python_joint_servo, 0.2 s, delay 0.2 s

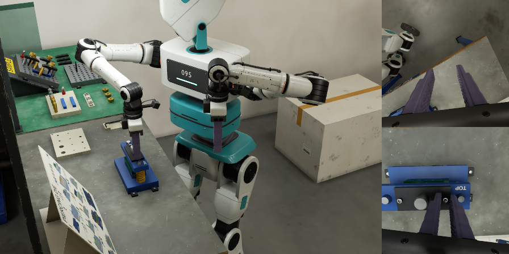R joints 107 20 -105 107 -77 77 -59, 392 -43 978, 0 0 -100, 62 78 0, 17. L joints 137 65 -109 117 118 -103 0, 350 299 1136, 0 0 -100, 78 62 0, 44. Torso joints 391. Base. Camera 1433 1108 1994, -66 -56 -51, -64 77 -2
right.servo_j([1.870, 0.356, -1.833, 1.862, -1.342, 1.349, -1.030])
right.gripper.move(0.017)
left.servo_j([2.393, 1.138, -1.905, 2.039, 2.054, -1.796, 0.001])
left.gripper.move(0.044)
torso.move(0.391)
base.move(0.000, 0.000, 0.000)

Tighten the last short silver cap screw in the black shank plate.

right.servo_j([1.815, 0.371, -1.770, 1.862, -1.383, 1.403, -1.964])
left.servo_j([2.393, 1.137, -1.904, 2.038, 2.055, -1.797, 0.001])
